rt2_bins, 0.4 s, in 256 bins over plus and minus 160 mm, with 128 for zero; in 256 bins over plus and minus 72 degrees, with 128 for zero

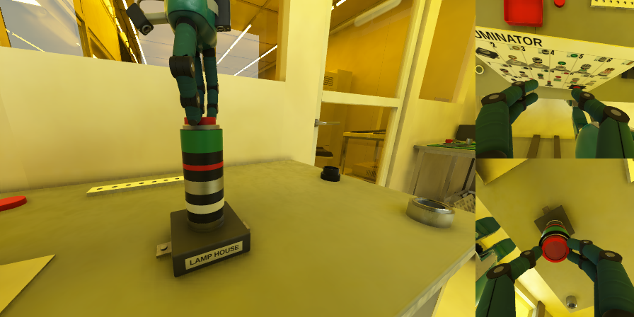R 425 -82 207, 0 -1 -100, 90 -44 1, 36, tips 0 -27 145, 12 26 146, -12 26 146. L 359 330 305, 24 0 -97, 0 -100 0, 51, tips 0 35 145, 12 -33 146, -12 -34 146. Base. Camera 191 -38 194, 89 -39 -22, -40 -91 0

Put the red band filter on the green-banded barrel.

0 128 128 128 128 128 128 178 128 119 130 128 134 129 128 135 129 128 128 128 128 128 128 149 128 128 128 128 128 128 128 128 128 128 128 128
